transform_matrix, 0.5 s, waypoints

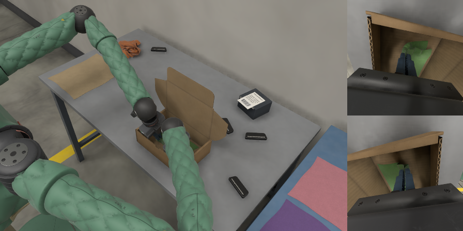R 595 -388 47, 25 5 -97, -97 1 -25, 4. L 595 -259 47, 24 -6 -97, 97 -1 24, 3. Base. Camera 25 -889 1052, 51 48 -72, 69 -72 1
right matrix: 0.000 -0.968 0.250 0.595 -0.999 0.012 0.047 -0.388 -0.048 -0.249 -0.967 0.047; gripper: 0.004
left matrix: 0.025 0.970 0.241 0.595 0.998 -0.011 -0.058 -0.259 -0.053 0.242 -0.969 0.047; gripper: 0.003
base: 0.000 0.000 0.000

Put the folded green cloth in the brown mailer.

right matrix: -0.001 -0.981 0.196 0.588 -0.999 0.011 0.047 -0.388 -0.049 -0.195 -0.980 0.035; gripper: 0.000
left matrix: 0.022 0.982 0.190 0.589 0.998 -0.011 -0.056 -0.258 -0.053 0.191 -0.980 0.034; gripper: 0.005
